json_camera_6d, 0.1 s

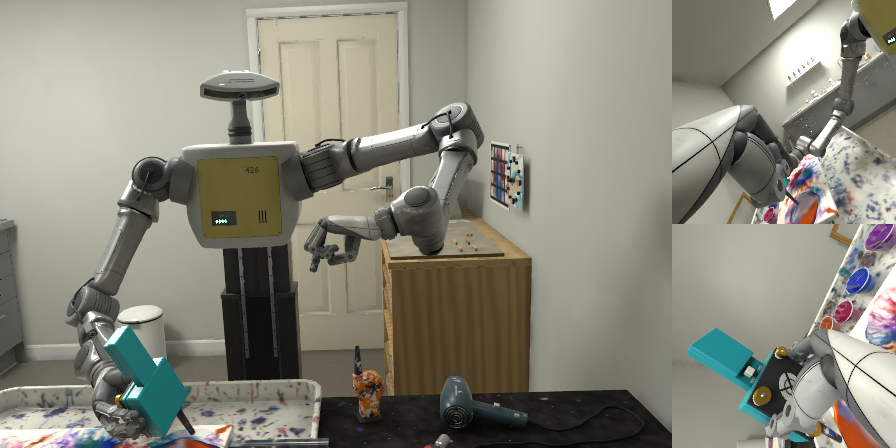R -312 283 957, 91 -18 -37, -23 55 -80, 86, tips 10 1 134, 26 104 137, 7 102 136, -10 103 132. L -40 84 1120, -54 83 16, 84 53 9, 0, tips 23 -48 86, 19 -52 135, 7 -47 80, -11 -43 71. Base. Camera 1437, -4 -98 -18
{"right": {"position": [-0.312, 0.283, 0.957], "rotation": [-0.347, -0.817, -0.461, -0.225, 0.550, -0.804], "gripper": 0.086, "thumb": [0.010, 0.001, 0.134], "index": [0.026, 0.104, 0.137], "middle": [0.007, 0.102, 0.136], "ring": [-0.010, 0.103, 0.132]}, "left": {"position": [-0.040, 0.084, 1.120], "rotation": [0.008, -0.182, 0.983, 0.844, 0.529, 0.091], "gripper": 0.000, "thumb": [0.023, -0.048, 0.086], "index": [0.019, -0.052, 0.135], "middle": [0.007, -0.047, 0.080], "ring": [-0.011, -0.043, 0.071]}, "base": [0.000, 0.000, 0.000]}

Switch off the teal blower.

{"right": {"position": [-0.310, 0.284, 0.955], "rotation": [-0.318, -0.806, -0.498, -0.219, 0.574, -0.789], "gripper": 0.071, "thumb": [0.009, 0.058, 0.124], "index": [0.025, 0.082, 0.139], "middle": [0.006, 0.083, 0.134], "ring": [-0.010, 0.094, 0.133]}, "left": {"position": [-0.040, 0.083, 1.120], "rotation": [0.008, -0.182, 0.983, 0.844, 0.529, 0.091], "gripper": 0.000, "thumb": [0.023, -0.048, 0.086], "index": [0.019, -0.052, 0.134], "middle": [0.007, -0.047, 0.081], "ring": [-0.011, -0.043, 0.072]}, "base": [0.000, 0.000, 0.000]}
